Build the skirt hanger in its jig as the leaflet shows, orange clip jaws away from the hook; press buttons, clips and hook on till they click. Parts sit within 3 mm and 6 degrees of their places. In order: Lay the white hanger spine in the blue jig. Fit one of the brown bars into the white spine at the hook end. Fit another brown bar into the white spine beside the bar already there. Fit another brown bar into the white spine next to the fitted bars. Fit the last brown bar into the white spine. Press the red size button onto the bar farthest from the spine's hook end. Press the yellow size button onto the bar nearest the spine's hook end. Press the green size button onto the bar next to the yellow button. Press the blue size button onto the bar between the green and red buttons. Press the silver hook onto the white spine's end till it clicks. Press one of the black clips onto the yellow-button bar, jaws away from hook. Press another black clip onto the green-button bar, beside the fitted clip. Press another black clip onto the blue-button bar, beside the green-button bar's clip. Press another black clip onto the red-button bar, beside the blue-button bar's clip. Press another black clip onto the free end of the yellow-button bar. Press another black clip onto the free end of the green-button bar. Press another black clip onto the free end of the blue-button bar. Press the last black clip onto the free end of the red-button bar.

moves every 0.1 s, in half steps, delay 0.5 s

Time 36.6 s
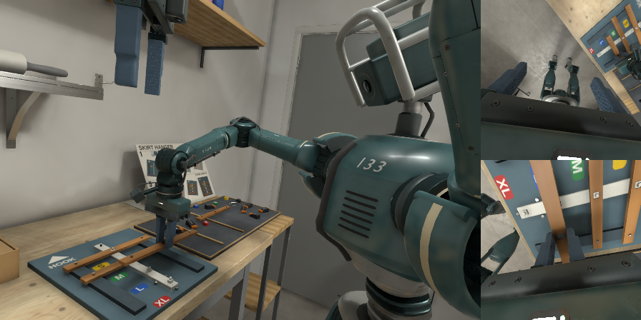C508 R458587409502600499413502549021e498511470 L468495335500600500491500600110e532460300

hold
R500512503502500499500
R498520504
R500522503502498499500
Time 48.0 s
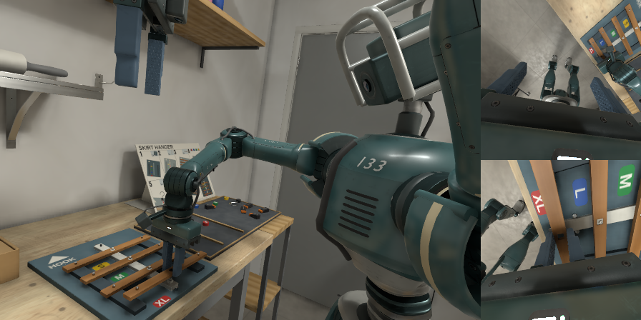C508 R471594398501600499413501549021e496520467 L468495335501600500490500600110e532459300

hold
hold
hold
R500502500500500500514
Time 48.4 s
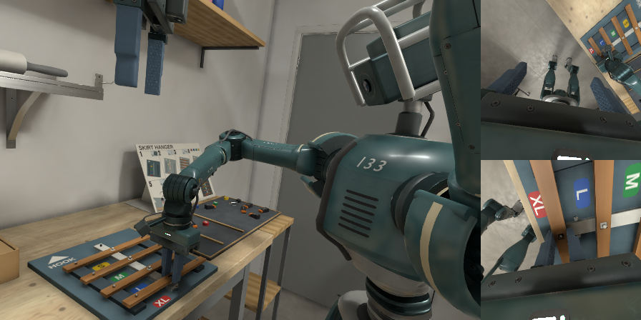C508 R471598398501600499413501549021e495522466 L468495335501600500491500600110e532459300

hold
hold
hold
hold
hold
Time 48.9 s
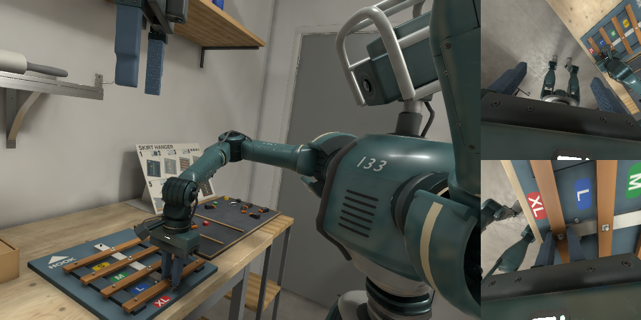C508 R471599398501600499413501549021e495522466 L468495335501600500491500600110e532459300

R500478500
R501456504500500500503
R502438532
R506434564500498500500
R506454594
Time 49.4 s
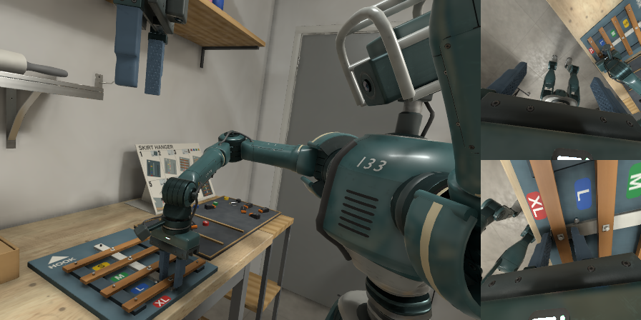C508 R471599398501600499413501549035e495522466 L468495335501600500491500600110e532459300

R508478612500498500500
R510494618
R509500620500498500500e583502572
R509500620502496499500 Le500502500
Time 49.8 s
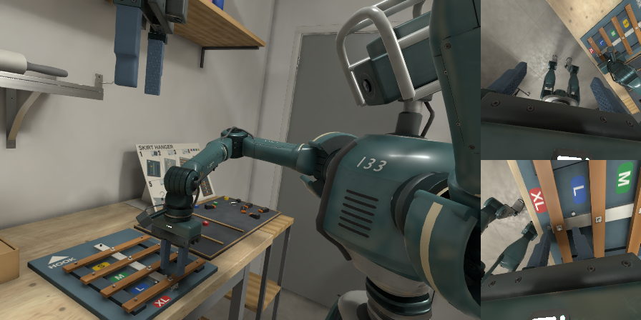C508 R472587405500600499413501548038e500517474 L468495335501600500491500600110e532459300

R510500618
R509502620
R510502621502498499500
R510500621
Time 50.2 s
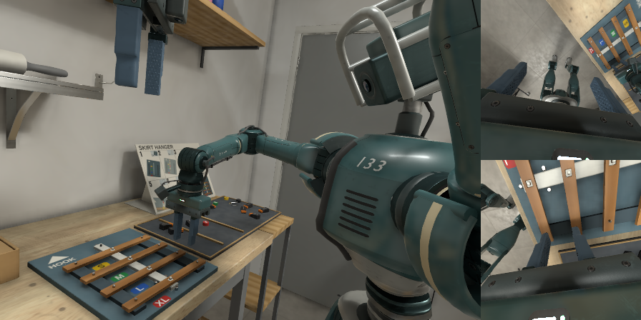C508 R473584431500600499412501547038e518517492 L468495335501600500491500600110e532460301

R510500618500498500500
R509500620
R509502620503498500500
R509510614503496500500
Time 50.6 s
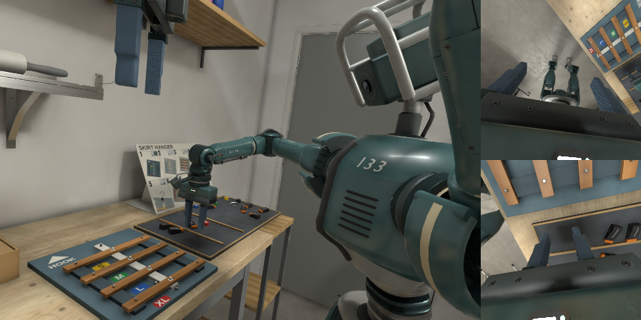C508 R475584454501600499411501546038e536519502 L468495335501600500491500600110e532460300

R508520605
R505530569
R502536532
R500524510
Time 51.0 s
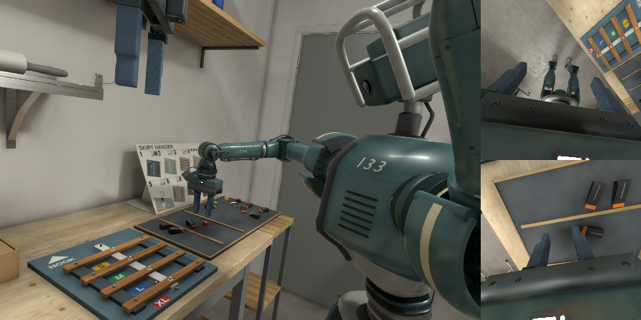C508 R477584481501600498411501545038e549523506 L468495335501600500491500600110e532460300

R498508501
hold
hold
hold
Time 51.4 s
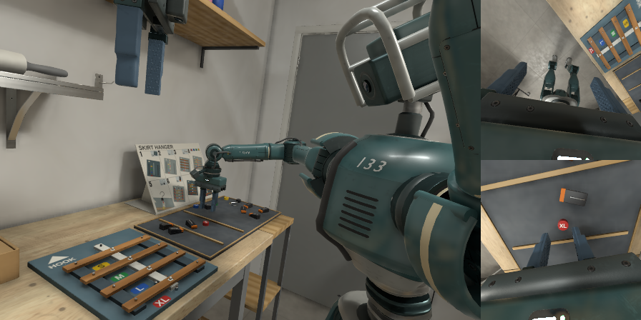C508 R479589500500600499410501543038e553524507 L468495335501600500491500600110e532460300

hold
hold
R500500497
hold
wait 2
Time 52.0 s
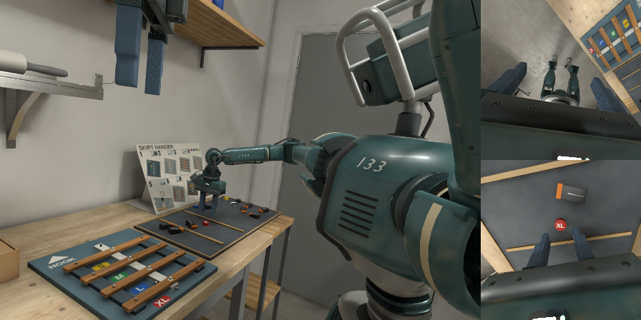C508 R479591500500600499410501543038e552524507 L468495335501600500491500600110e532460300

R500520500
R500538500502498499500
R500544500
R499540498
R500530500
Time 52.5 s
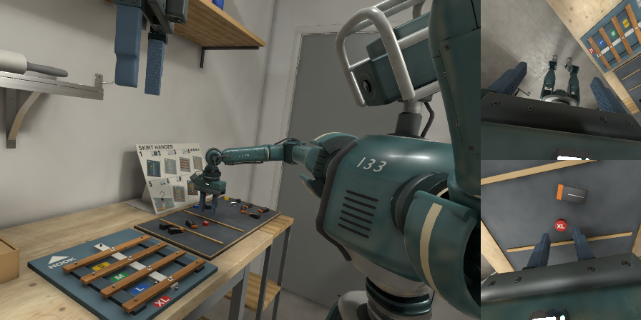C508 R479591500500600499410501543038e552524507 L468495335501600500491500600110e532460300

R500518500
hold
R500502500
R500500500500500500476
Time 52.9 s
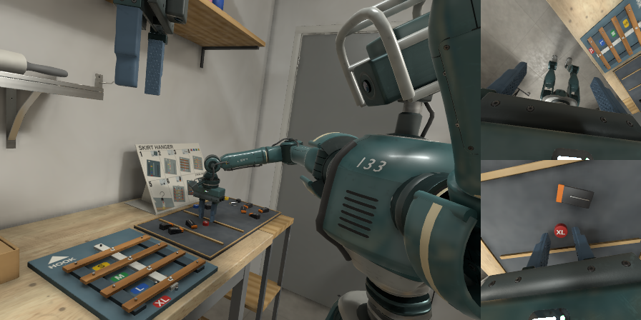C508 R478600500501600500410501543038e550524506 L468495335501600500491500600110e532460300

hold
hold
hold
hold
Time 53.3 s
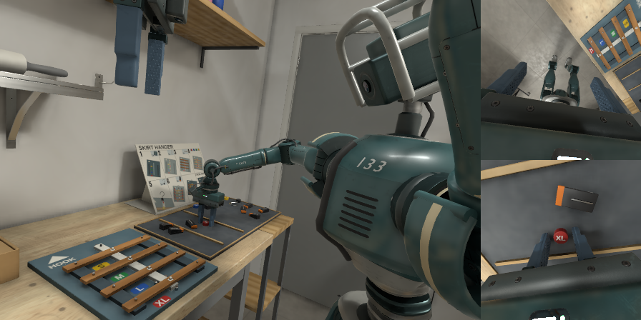C508 R479603500501600500410501543037e549524506 L468495335501600500491500600110e532460300

hold
R500478500
R500452497500504500500
R499430476500518500500
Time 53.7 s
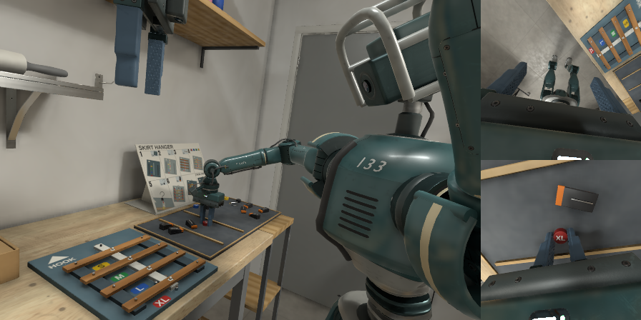C508 R479603500501600500410501543023e549524506 L468495335501600500491500600110e532460300

R495420448500532500500
R493438415500540500500
R491468390499542498500
R490488379499544498500
R489498377498544501500e442484484 Le500500500
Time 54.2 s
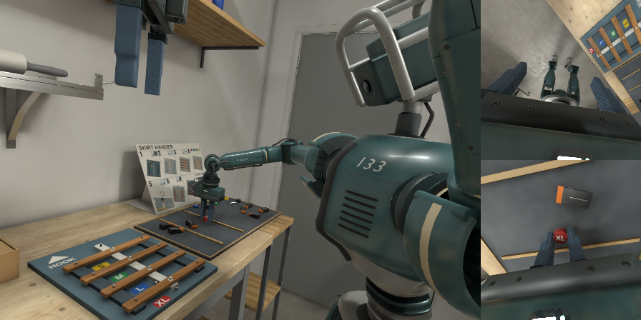C508 R478593498501600500412501548023e551524506 L468495335501600500491500600110e532460300

R489500375498546501500
R490498376498546501500
R492502378499544498500
R490500379499544498500
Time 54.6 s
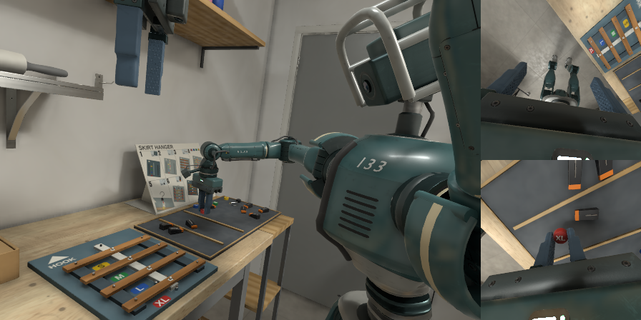C508 R477584476501600500431501573023e545522505 L468495335501600500491500600110e532460300

R492500378500546500500e416480446
R490500376498546501500
R489500377498544501500
R490502376500546500500
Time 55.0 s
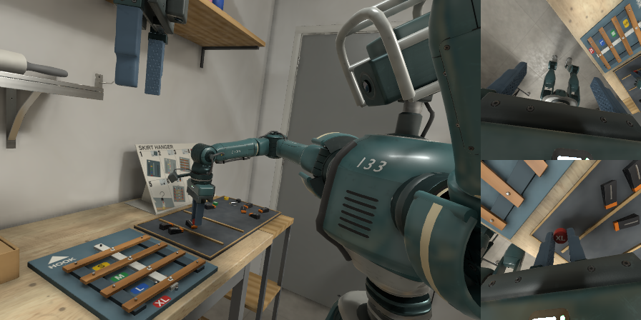C508 R474584445501600500463500593023e529519499 L468495335501600500491500600110e532460300

R491512380500544500500
R492522395497540500500
R496534432497530500500
R498540471498518501500e481512469
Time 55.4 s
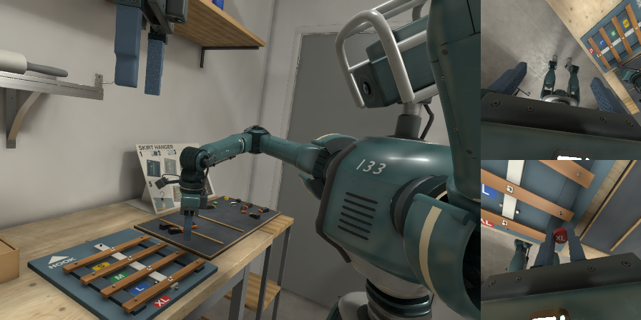C508 R473584421501600500492500600023e510515485 L468495335500600500491500600110e532460301

R498528494
hold
hold
hold
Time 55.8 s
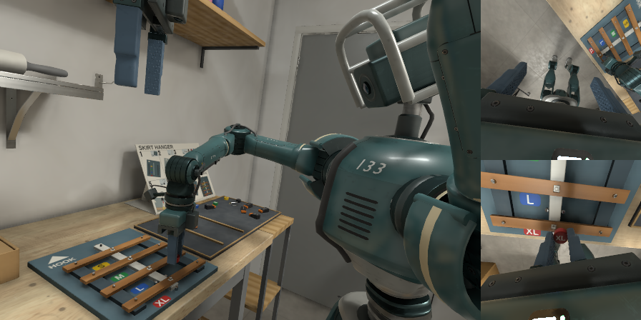C508 R471589399502600500522500598023e496517468 L468495335501600500491500600110e532460301

hold
hold
R500508500502500499500
R500514500
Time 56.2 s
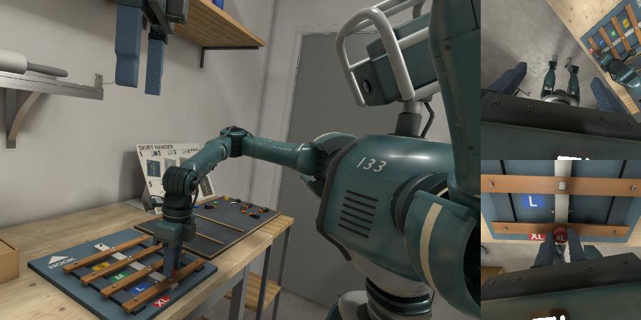C508 R471592398501600499525500597023e496518467 L468495335501600500491500600110e532460300

R500516500
R500516500
R501524502
R501532502
R501528502
R501528502
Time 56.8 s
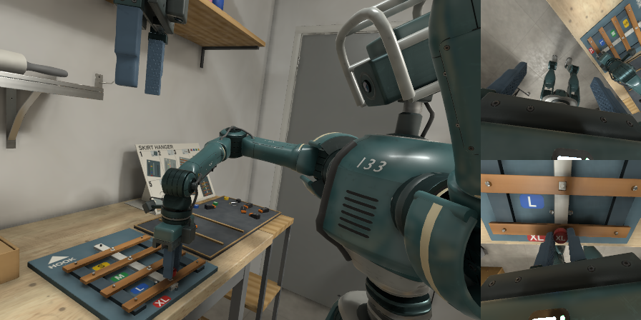C508 R471594398502600500525499597023e495519466 L468495335501600500491500600110e532460300

hold
hold
R501514502
R501502502
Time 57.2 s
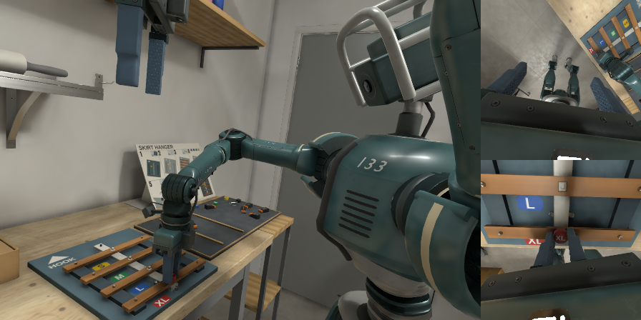C508 R471597398501600500525500597023e495520466 L469495335500600500491500600110e532460300

R501500502
R500500500500500500514
hold
hold
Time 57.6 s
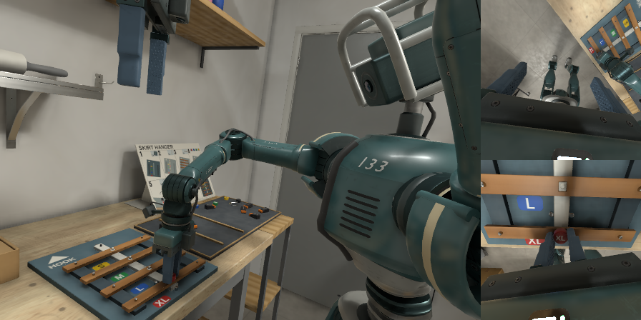C508 R471597398501600500525500597023e495520466 L468495335500600500490500600110e532460300

hold
hold
hold
R501478502
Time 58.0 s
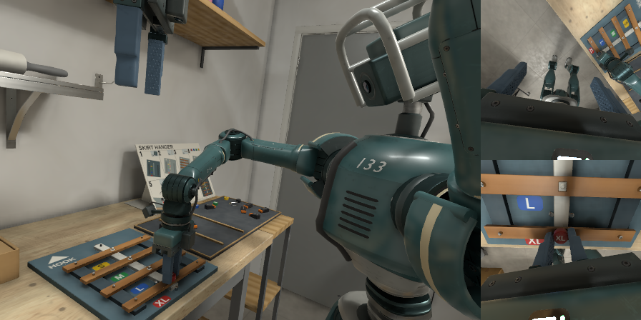C508 R471597398501600500525500597037e495520466 L468495335501600500491500600110e532460300

R502454509
R508440540501504502500
R515442575501506504500
R521462603501506504500
R525486617501506504500e582496593
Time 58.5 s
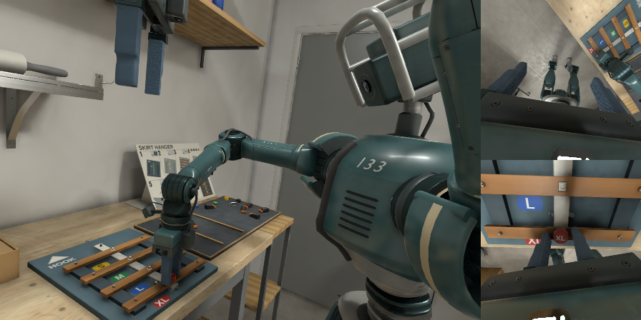C508 R471595398501600500525500597037e495520466 L468495335501600500491500600110e532460300

R524498623504506505500e592504590
R524500620504506505500e598512578
R525502624504508505500e608518571
R525500624502508506500
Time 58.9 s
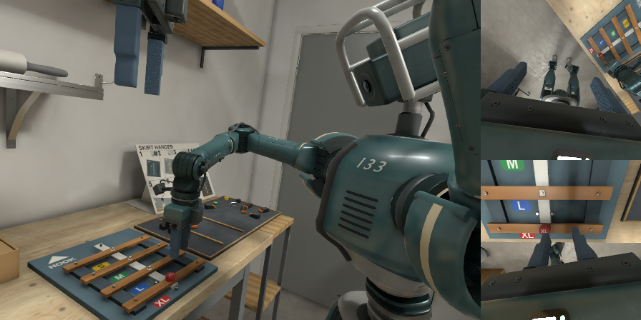C508 R474583413499600500528500596037e505515480 L468495335501600500491500600110e532460300

R527500623502508503500
R527500623502506503500
R524500626504506505500
R525500624504508505500
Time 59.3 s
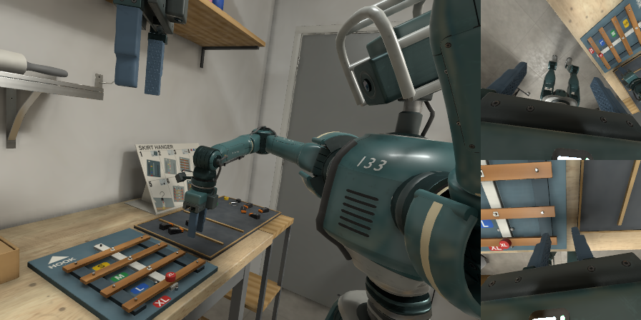C508 R479583440494600502533500594037e528517498 L468495335501600500490500600110e532460300

R526500622504508505500e592528505
R524500623504506505500e584526501
R524502623504506505500e568520496
R526502622504508505500e555518493
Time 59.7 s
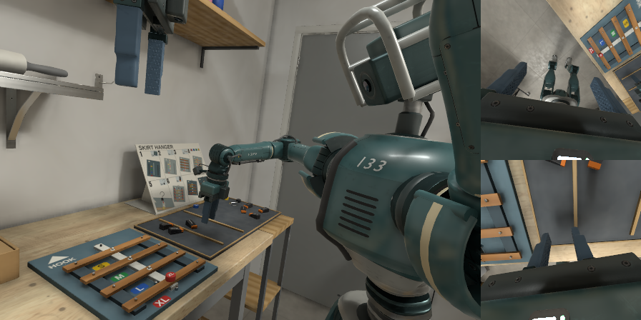C508 R486583471490599504538500592037e553523507 L468495335501600500491500600110e532460300

R526500622504508505500e550516492
R526500622504506505500e535510493
R524500623504506505500e524510495
R524500623504508505500e510508497
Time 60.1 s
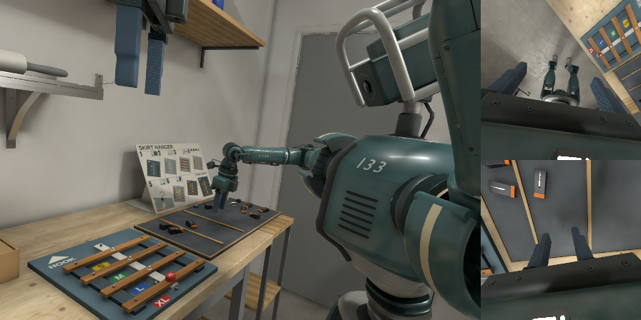C508 R491583498487599506543500590037e571529507 L468495335501600500491500600110e532460300

R524500623504508505500
R525498624504506505500
R526498622505506504500
R524500620505506504500e471496505
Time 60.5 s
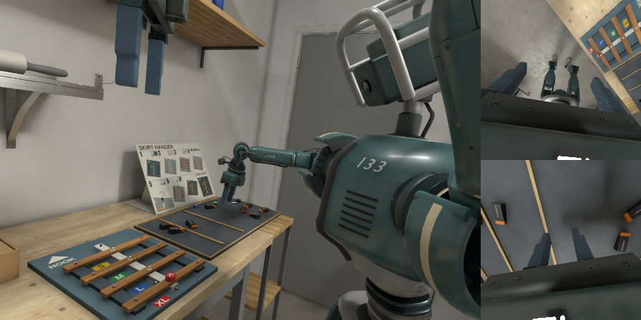C508 R496583522484598508547501588037e579531505 L468495335501600500491500600110e532460300

R523502621504506505500e454498505
R520506611504506505500
R512516581505506504500
R505522546
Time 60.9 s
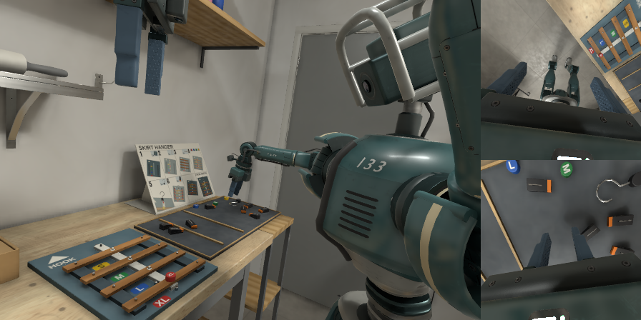C508 R502583549481598511552501585037e578531506 L468495335501600500491500600110e532460300

R500514520
R499504508
R498500501
hold
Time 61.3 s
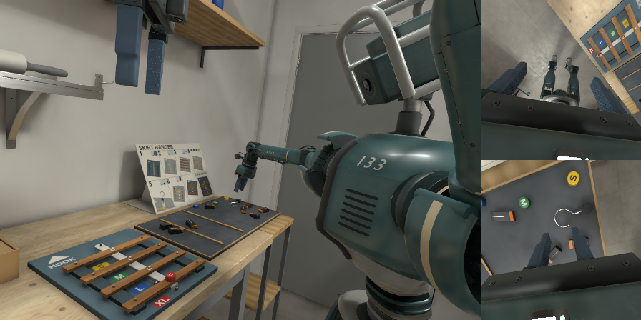C508 R507586574478597514556501583037e567529507 L468495335501600500491500600110e532459300

hold
hold
B504495500
B511487500
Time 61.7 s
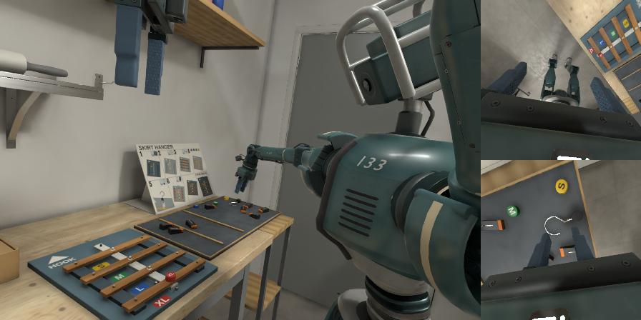C508 R507587575478596515556500583037e564528507 L468495335501600500491500600110e532459300

B517479499
B522474499
B523473499
B521475500
B516480500
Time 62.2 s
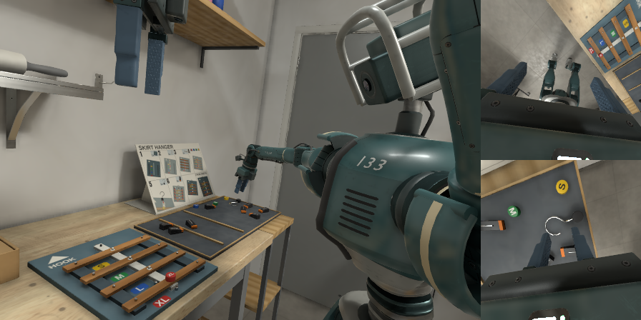C508 R506587576478596515556500583037e562528509 L468495336500600500491500600110e530459302

B510488500
hold
hold
hold
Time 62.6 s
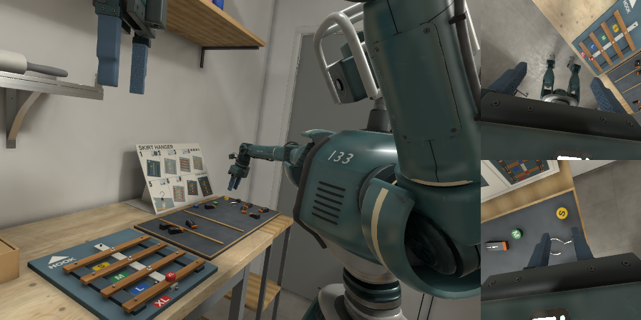C508 R495588587478596515556500583037e552528520 L456495347501600500491500600110e519459313

hold
hold
hold
hold
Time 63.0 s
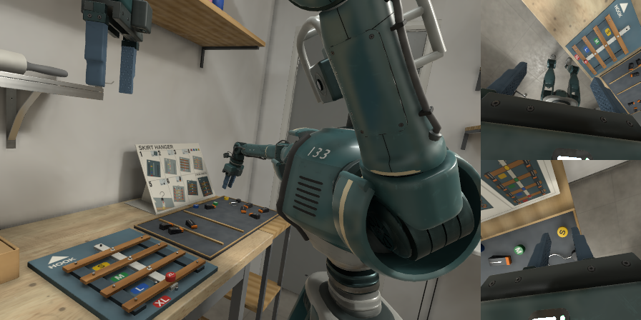C508 R492587591478596515556500583037e549528523 L452495351501600500491500600110e516459316

hold
hold
R498522501
R498540501500500503500
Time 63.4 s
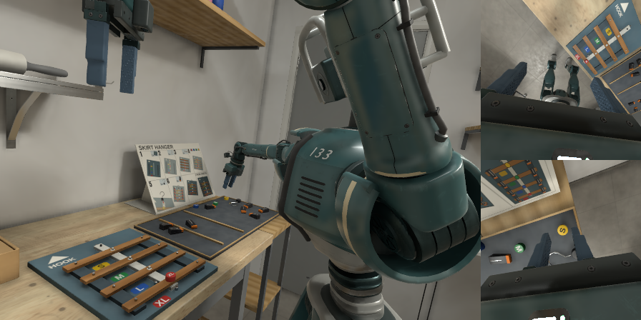C508 R492587591478596515556500583037e549528523 L452495351501600500491500600110e516459316

R498542501
R500534500
R500534500
R500536500
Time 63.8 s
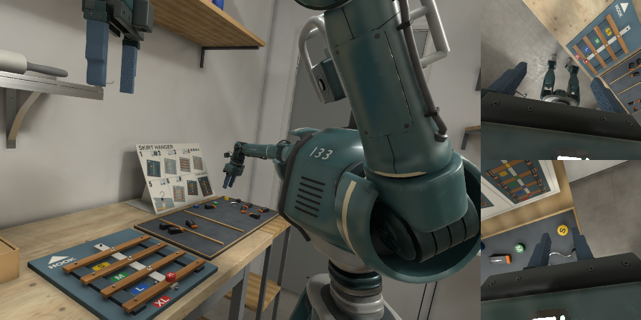C508 R492589591478596515556500583037e548528523 L452495351501600500491500600110e516459316

R498528501
R498516501
hold
hold
